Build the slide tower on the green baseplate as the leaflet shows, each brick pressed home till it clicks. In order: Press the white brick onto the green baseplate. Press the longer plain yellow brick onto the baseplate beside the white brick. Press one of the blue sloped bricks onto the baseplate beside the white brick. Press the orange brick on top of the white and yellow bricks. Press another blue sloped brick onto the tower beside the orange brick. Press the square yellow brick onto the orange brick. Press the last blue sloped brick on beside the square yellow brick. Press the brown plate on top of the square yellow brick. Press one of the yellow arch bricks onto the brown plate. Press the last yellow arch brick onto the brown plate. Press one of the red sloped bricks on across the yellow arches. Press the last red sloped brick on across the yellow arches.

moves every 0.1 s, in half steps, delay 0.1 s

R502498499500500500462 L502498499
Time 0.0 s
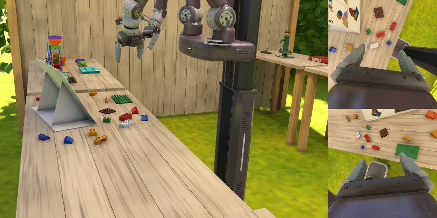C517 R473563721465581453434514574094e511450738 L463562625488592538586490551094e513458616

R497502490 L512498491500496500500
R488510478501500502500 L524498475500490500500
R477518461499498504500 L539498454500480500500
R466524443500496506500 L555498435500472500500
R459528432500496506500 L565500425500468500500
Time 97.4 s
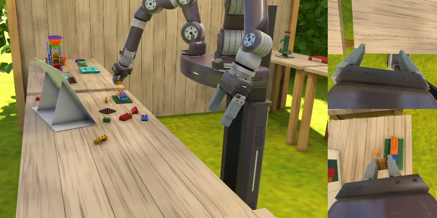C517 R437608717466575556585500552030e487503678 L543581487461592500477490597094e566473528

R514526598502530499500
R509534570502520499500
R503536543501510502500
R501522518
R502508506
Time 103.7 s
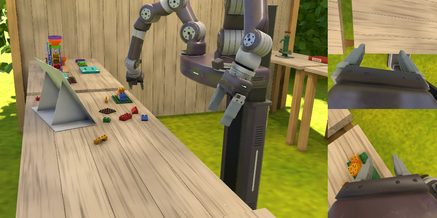C517 R463622739506575566600500491056e483515690 L543581487461592500477490597094e566473528

B493513506
B487526512
B480538518
B475547522
B471553524
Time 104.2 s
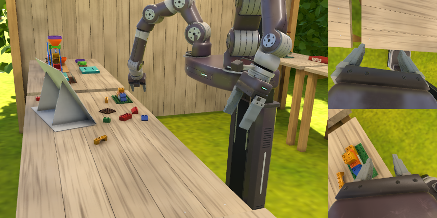C517 R468622726503575566600500495056e489515680 L558581477461592498473490596094e577473520

B471553525
B474549524
B478541520
B484530514
B491517508
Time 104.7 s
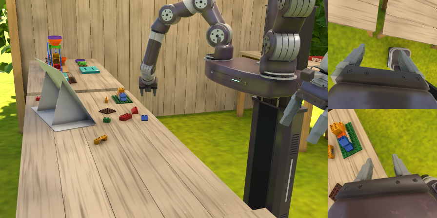C517 R482621698497574567600500504056e507515654 L592581457461592496465490593094e607473502

B498509505
B504514507
B509528514
B512543521
B513552526
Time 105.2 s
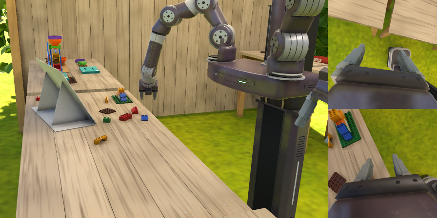C517 R481623686495575566600500507056e510515643 L600580450462592493462491592094e615473494

B513556527
B513553526
B511545522
B508532517
B504516509
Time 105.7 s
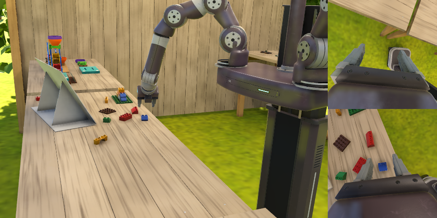C517 R481621647489574566599500516056e512515607 L621581422462592491454490588094e631473469

hold
hold
hold
hold
hold
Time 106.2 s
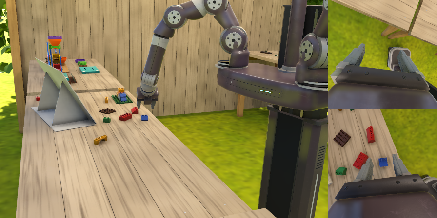C517 R480622645489575565599500517056e513515602 L622580421462592490453490588094e634473466

hold
hold
hold
hold
hold
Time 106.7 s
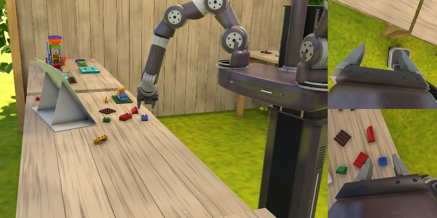C517 R481622644489575565599500517056e513515602 L622581421462592490453490588094e634473466

hold
hold
hold
R497516511500502500500
R493536520500506500500
R493550519
